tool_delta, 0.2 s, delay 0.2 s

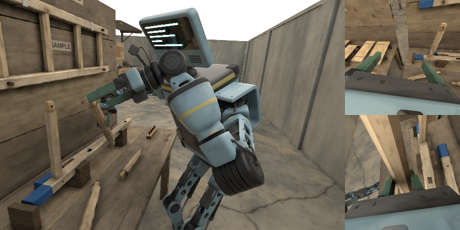R -340 341 961, 7 71 -70, -99 15 5, 38. L -180 114 512, -88 46 -10, 7 33 94, 110. Base. Camera 620, 2 27 96, 100 -6 0

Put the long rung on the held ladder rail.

R538560468485548493462 L500500500 B500500500
